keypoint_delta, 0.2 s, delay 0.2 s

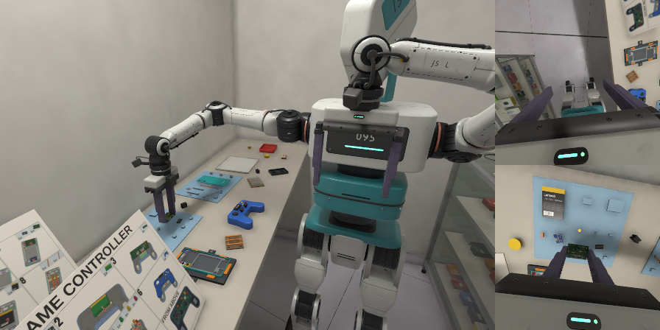R -292 529 823, -1 100 1, 32 0 95, 50. L 216 263 521, 0 100 0, -91 0 41, 128. Base. Camera 611, 0 38 92, 100 1 0

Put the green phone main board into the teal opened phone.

R561501415503499504501500495 L500500500
